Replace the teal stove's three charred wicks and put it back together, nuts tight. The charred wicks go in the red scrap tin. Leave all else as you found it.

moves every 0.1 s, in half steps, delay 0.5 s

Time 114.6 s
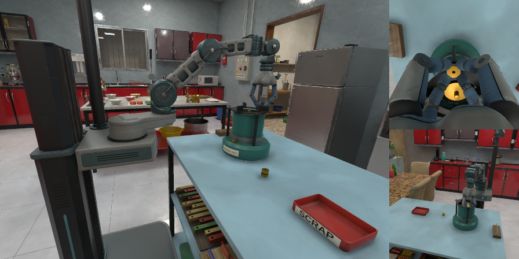C517 R581533481500600500495500400019t500480656i519500657m500518657r481500657e511476467

R498498499502384501500
R498498499502386501500
R498498499502386501500
R498498499502386501500
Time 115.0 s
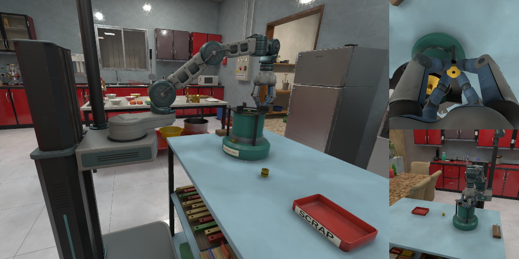C517 R581532481500600499570499429019t500480656i518500657m500518657r481500657e515477462

R498500499502386501500
R498498499500386500500
R498498499500384500500
R499500497500384500500
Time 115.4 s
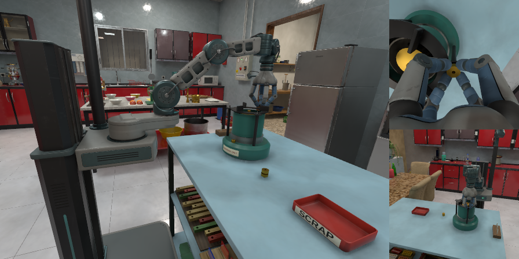C517 R581532481500600499600500504019t500480656i518500657m500518657r481500657e518476457

R499498497500386500500
R501498498500386500500
R501500498500386500500
R501498498500384500500
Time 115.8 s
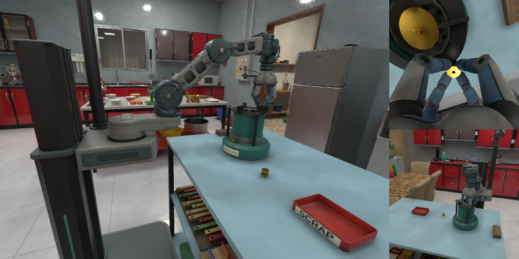C517 R581532481500600500565500576019t500480656i518500657m500518657r481500657e519476454

R501498498500384500500
R501500498500386500500
R500500500500392500500
R500498500498402499500t500514493i475500485m500476485r524500486
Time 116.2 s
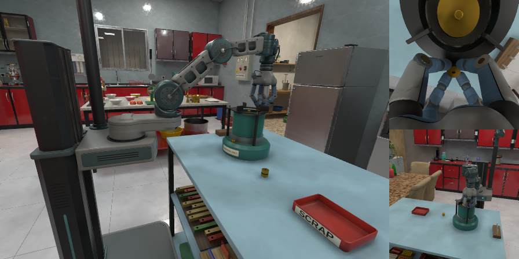C517 R581532481500600500488500599019t500480656i518500657m500518657r481500657e519476453

R502498501498426499500t500506497i489500495m500490495r510500495
R502500501500452500500t500499500i501500500m500501500r499500500
R500500500500486500500t500497500i503500500m500503500r497500500
R500500500500518500500t500496500i504500500m500504500r496500500
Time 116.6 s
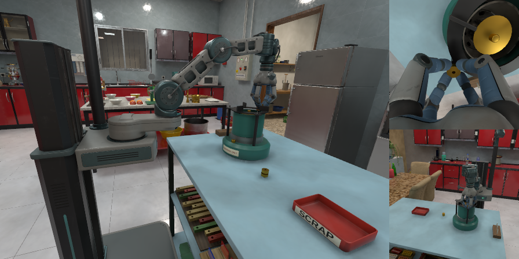C517 R581532481500600500419500559019t500481656i518500657m500518657r481500657e518476453

R502500501500552500500
R500498500501580498500t500499500
R500500500500600500500t500499501i504500500m500504500r498500500
R501500498500610500500t500499501r498500500
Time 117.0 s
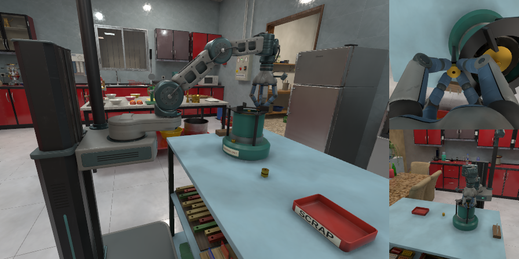C517 R581532481500600500401500517022t500479656i520500658m500520657r479500657e519476453

R499500502500614500500t500498501
R500500500500614500500r498500500
R498502499500614500500i501500500
R498500499500616500500t500499500
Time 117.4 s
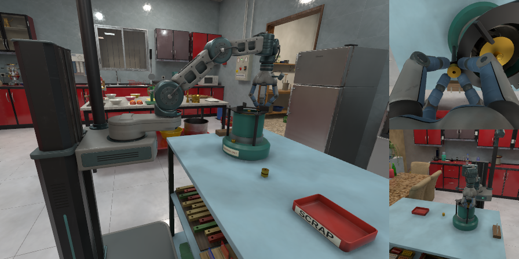C517 R581532481500600500417500556028t500476656i523500657m500523657r476500657e519476453

R500500500500616500500
R500500500502616501500
R500502500500616500500
R498500499500616500500e498500510
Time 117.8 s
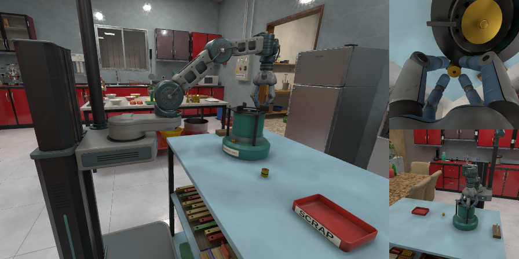C517 R581532481500600500483500599033t500474657i526500657m500526657r474500657e519476453

R499500497500614500500
R499500502500614500500
R500500500500616500500
R501500498500616500500
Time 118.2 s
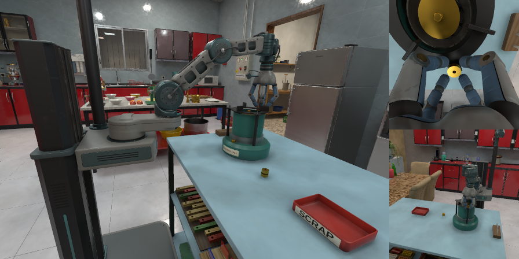C517 R581532481500600500561500579034t500473657i527500657m500526657r473500657e519476454

R500500500500614500500
R499498502500614500500
R500498500500616500500
R500498500498614499500e488504523
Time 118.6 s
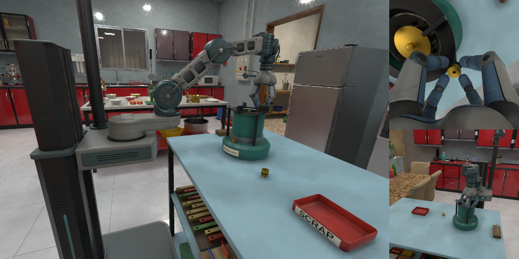C517 R581532481500600500600500508034t500473657i527500657m500526657r473500657e517476457

R502498501498614499500
R502498501498614499500
R500498500500612500500
R502496501500610500500
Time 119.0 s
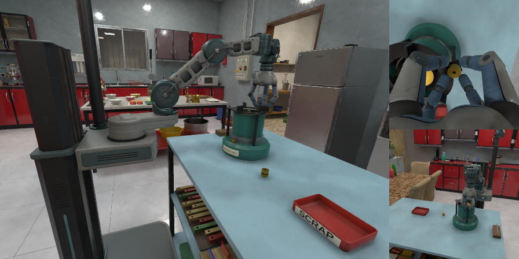C517 R581532481500600500573501432034t500473657i527500657m500526657r473500657e514475461

R504496500500604500500
R503498503500596500500t500502500i498500500m500498500r501500500
R498502504500574500500t500504500i495500500m500496500r504500500
R498504499498550499500t500504500m500496500
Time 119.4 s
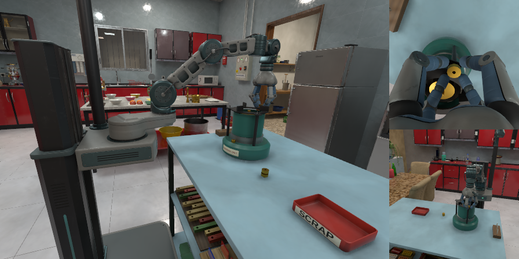C517 R581533481500600500500500400034t500473657i527500657m500526657r473500657e511475466

R499502497498528499500t500504500i495500500m500496500r504500500
Rt500504500i495500500m500496500r504500500
Rt500504500i495500500m500496500r504500500
Rt500499500i499500500m500496500r504500500
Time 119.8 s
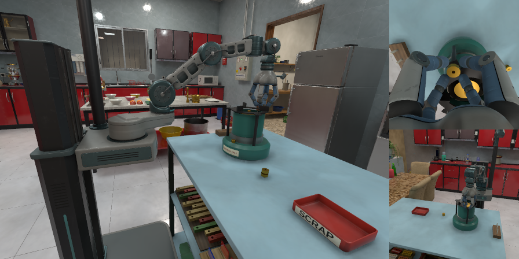C517 R581532482499600500433500425032t500474657i526500657m500526657r473500657e511478470

Rt500501499i497500498m500498499r501500499
R500500500500494500500t500509496i486500493m500487494r512500494
R500500500500482500500t500515493i478500488m500480489r519500489
R500500500500462500500t500512494i481500490m500482490r517500491
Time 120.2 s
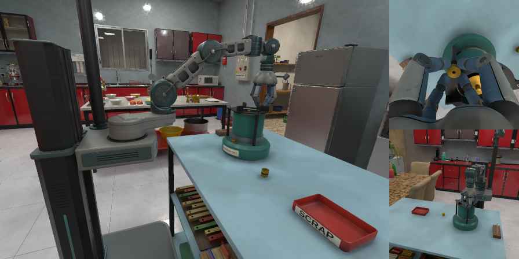C517 R581532481500600500421500439023t500479657i521500658m500521657r478500657e511476468

R500498500500434500500t500511495i482500491m500483491r516500492e500504500
R500498500500412500500t500512494i480500489m500482490r517500491e499510502
R500498500500396500500t500514493i478500488m500480489r520500490
R500498500500388500500t500515492i476500486m500477487r522500488
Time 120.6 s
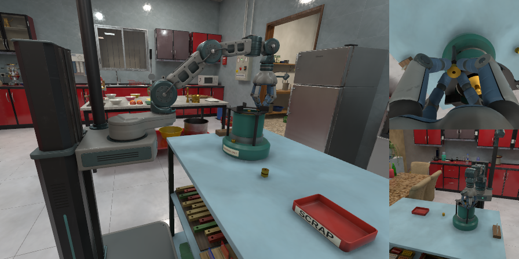C517 R581532481500600500425500434020t500481657i519500657m500519657r480500656e511475468

R500498500500386500500
R500498500500386500500i476500487
R500498500500386500500t500514493e517500472
R501500498500386500500
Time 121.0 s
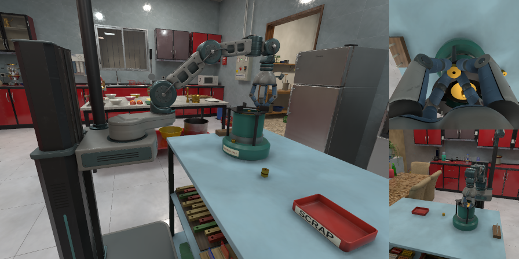C517 R581532481500600500473500404019t500481657i519500657m500519657r481500656e511476467

R499500497503386499500
R499500497503386499500
R501500498502386501500
R501500498502386501500
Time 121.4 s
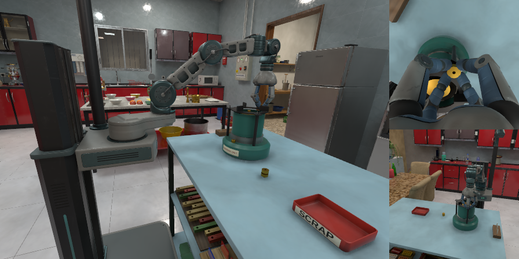C517 R581532481500600499553500415019t500481656i518500657m500519657r480500656e513477464

R501500498502386501500
R501500498500386500500
R501500498500386500500
R501500498500386500500
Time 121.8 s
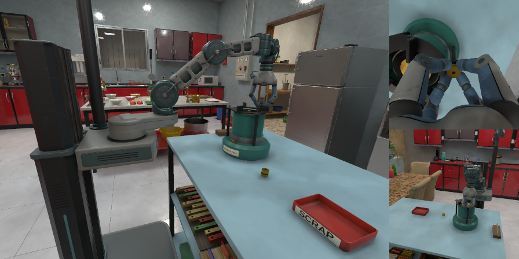C517 R581532481500600499598500481019t500481656i518500657m500519657r480500656e517477459

R501500498500386500500
R501500498500384500500
R501500498500384500500
R501500498500386500500
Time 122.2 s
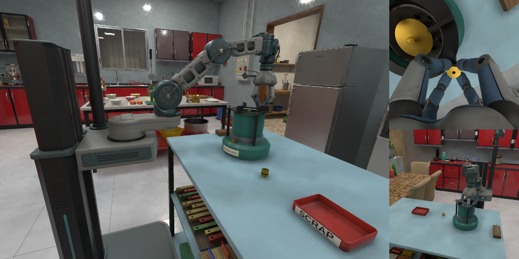C517 R581532481500600500580500559019t500481656i519500657m500519657r481500656e519476455

R503500499500386500500
R503500499500384500500
R502500501500384500500
R502500501498388499500
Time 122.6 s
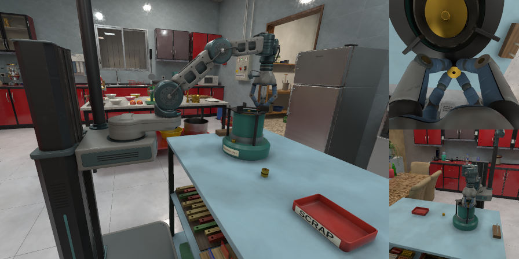C517 R581532481500600500510500599019t500481656i519500657m500519657r481500656e519476453

R502500501498396499500
R502500501500410500500t500509496i484500492m500485492r514500493
R502500501500436500500t500502499i496500498m500496498r503500498
R502500501500464500500t500498500i502500500m500502500r498500500
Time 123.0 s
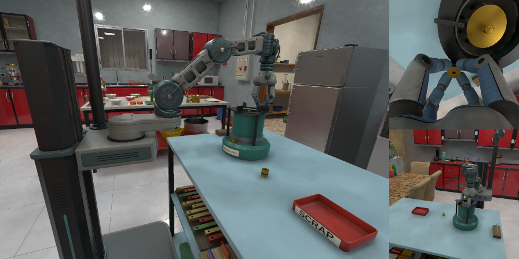C517 R581532481500600500434500575019t500481656i519500657m500519657r481500656e518476453

R502500501500498500500t500496500i504500500m500503500r497500500
R500500500500532500500t500495500i507500500m500505500r495500500
R500500500500566500500t500494501i507500500m500506500r494500501
R500500500500588500500t500497501i504500500r496500501
